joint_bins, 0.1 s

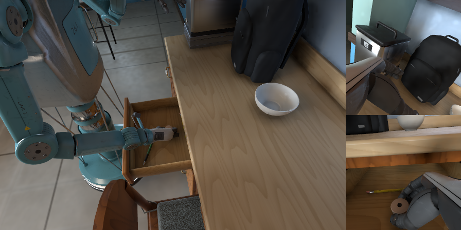R joints -7 21 -23 81 -150 5 -139, 380 -158 24, 24 66 -72, 94 -34 0, 29, tips 15 23 124, 21 67 125, 4 66 126. L joints 30 26 -38 143 -5 -96 120, 477 115 440, 62 -62 -48, -65 -75 12, 96, tips 15 12 123, 21 -106 124, 4 -106 125. Torso joints 303. Camera 377 -657 736, 4 63 -77, 99 -14 -7

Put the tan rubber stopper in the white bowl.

128 128 128 128 128 128 128 30 128 131 127 128 126 128 128 127 128 128 128 128 128 128 128 128 255 128 128 128 128 128 128 128 128 128 128
